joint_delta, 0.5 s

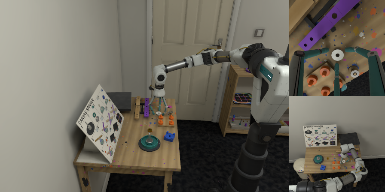R joints 47 64 -62 80 -106 76 -8, 503 -428 16, 0 0 -100, -93 -37 0, 58, tips 0 -35 200, 31 18 199, -31 18 199. Torso joints 437. Base. Camera 506 871 900, 7 -86 -50, -100 -7 0

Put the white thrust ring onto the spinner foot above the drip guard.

R498496499494499497493501t500500500i500500500m500500500 B500500500
